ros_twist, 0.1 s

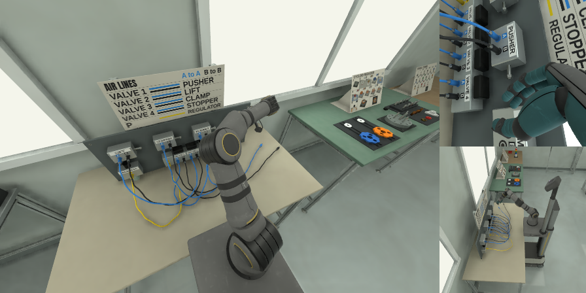R 520 -191 288, 29 -15 -94, 67 74 9, 24, tips 13 21 105, 20 57 106, 6 58 105. Base. Camera 14 127 758, 64 -28 -72, -40 -92 0

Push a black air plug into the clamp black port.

twist: {linear: {x: -0.028, y: -0.151, z: 0.000}, angular: {x: 0.03, y: -0.01, z: -0.71}}
gripper: {position: 0.024}
thumb: {thumb_x: 0.000, thumb_y: 0.000, thumb_z: 0.000}
index: {index_x: 0.000, index_y: 0.000, index_z: 0.000}
middle: {middle_x: 0.000, middle_y: 0.000, middle_z: 0.000}
cmd_vel: {linear: {x: 0.000, y: 0.000}, angular: {z: 0.00}}
